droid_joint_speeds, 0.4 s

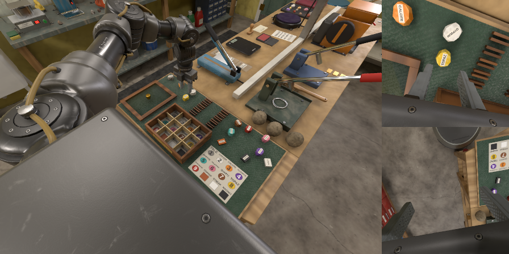R joints 131 37 -85 143 -78 42 -158, 327 -209 415, 0 0 -100, 0 100 0, 110. L joints 89 47 -115 65 -67 10 -67, 568 501 96, -1 0 -100, 5 -100 0, 42. Torso joints 877. Base. Head 42 55. Camera 105 48 682, 42 38 -82, 67 -74 0

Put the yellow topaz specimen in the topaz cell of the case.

[0.00, 0.00, -0.01, -0.01, -0.01, 0.00, -0.02, 0.00, -0.03, -0.02, -0.01, -0.05, 0.03, 0.01, -0.02, 0.62, 0.000, 0.000, 0.000, 0.000, 0.00, 0.00]
